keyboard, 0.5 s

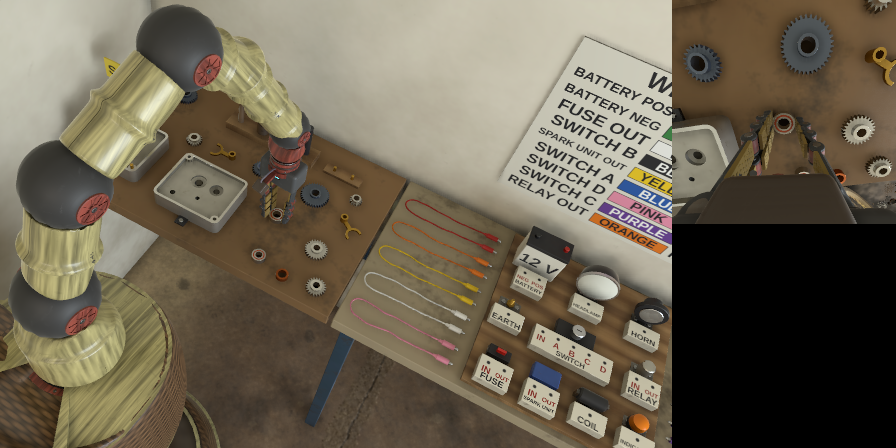R 49 1142 828, 0 100 -1, 84 0 -54, 35. Base. Camera 1169, 13 81 57, 99 -16 0

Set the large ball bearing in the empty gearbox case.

> a21 r45 w7 x34
